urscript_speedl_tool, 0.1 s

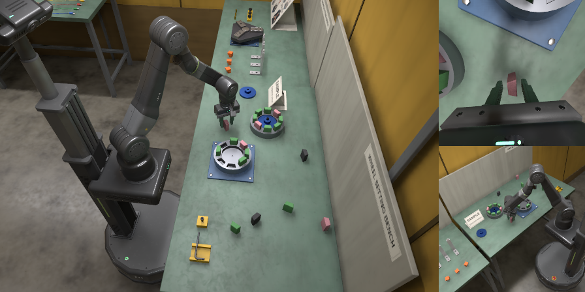R 35 1050 1009, 0 100 0, -93 0 -36, 40. Base. Camera 1949, 0 77 64, 100 0 0

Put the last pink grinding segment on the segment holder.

speedl(in_tool([0.000, 0.000, 0.000, 0.00, 0.00, 0.00]), a=5)
rq_move(255)
set_base([0.000, 0.000, 0.00])
